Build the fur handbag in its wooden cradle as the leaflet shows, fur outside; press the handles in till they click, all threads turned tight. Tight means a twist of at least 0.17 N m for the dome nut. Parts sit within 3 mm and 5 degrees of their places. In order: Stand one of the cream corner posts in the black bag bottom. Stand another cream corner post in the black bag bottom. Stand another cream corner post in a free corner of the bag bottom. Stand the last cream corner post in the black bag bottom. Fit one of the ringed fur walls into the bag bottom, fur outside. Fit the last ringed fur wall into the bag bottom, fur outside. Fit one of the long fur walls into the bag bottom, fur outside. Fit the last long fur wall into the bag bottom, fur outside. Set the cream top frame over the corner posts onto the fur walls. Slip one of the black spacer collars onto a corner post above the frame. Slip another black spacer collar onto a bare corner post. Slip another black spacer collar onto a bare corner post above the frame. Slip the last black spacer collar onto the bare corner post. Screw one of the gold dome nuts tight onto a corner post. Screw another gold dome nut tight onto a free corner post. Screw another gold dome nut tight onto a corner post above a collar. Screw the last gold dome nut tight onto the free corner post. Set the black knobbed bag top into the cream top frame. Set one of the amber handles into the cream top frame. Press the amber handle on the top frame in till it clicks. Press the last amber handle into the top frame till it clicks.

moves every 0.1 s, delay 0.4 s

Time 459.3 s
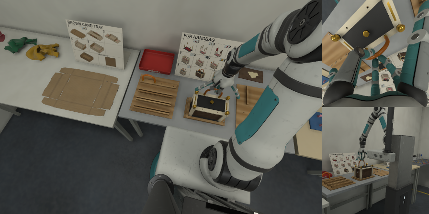C566 R577680355500600501523499597014t500486647i612464630m509512647r491512647l387463629e561536295

Rt500531475i494502505m483476478r517477478l506502505
Rt500529477i494502505m484477480r516478480l506502505
Ri494502505l506502505
Ri494502505l506502505
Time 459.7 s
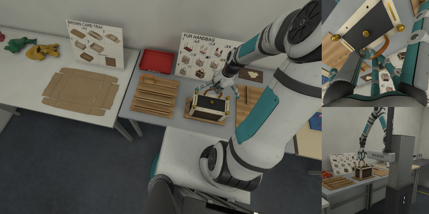C566 R577680355500600501523499597008t500488646i610464631m507510647r493510647l387463629e561536295

Rm485477480r515478481l506502504
Rl506502504
Rl506502504
Rl507502504
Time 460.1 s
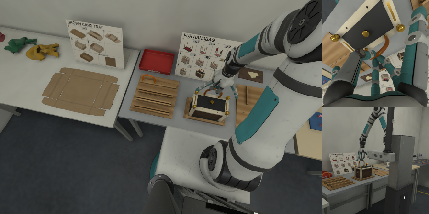C566 R577680355500600501523499597006t500490645i604467637m506510646r494509646l394466635e561536295

R501500499l507502504
R501504499l507502504
R501507499l506502503
R500510498
